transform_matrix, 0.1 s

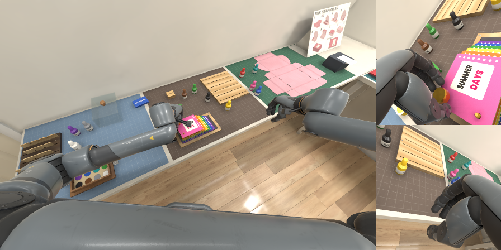R 521 -335 154, 0 1 -100, 100 7 0, 21, tips 17 28 123, 25 66 125, 6 66 124, -13 40 67. L 510 79 85, 3 -2 -100, -99 10 -3, 33, tips 17 -22 123, 26 -71 124, 6 -71 124, -13 -40 66. Base. Head 4 56. Camera 121 5 640, 56 4 -83, 7 -100 0
right matrix: -0.075 0.997 0.002 0.521 0.997 0.075 0.012 -0.335 0.012 0.002 -1.000 0.154; gripper: 0.021; thumb: 0.017 0.028 0.123; index: 0.025 0.066 0.125; middle: 0.006 0.066 0.124; ring: -0.013 0.040 0.067
left matrix: -0.099 -0.995 0.026 0.510 -0.995 0.098 -0.017 0.079 0.014 -0.028 -1.000 0.085; gripper: 0.033; thumb: 0.017 -0.022 0.123; index: 0.026 -0.071 0.124; middle: 0.006 -0.071 0.124; ring: -0.013 -0.040 0.066
base: 0.000 0.000 0.000
head: 0.068 0.977

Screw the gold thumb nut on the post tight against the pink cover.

right matrix: -0.075 0.997 0.001 0.521 0.997 0.075 0.012 -0.335 0.012 0.002 -1.000 0.153; middle: 0.006 0.067 0.124
left matrix: 0.278 -0.960 0.036 0.510 -0.961 -0.277 0.006 0.078 0.004 -0.036 -0.999 0.084; gripper: 0.022; thumb: 0.017 -0.030 0.123; index: 0.025 -0.065 0.124; middle: 0.006 -0.064 0.124
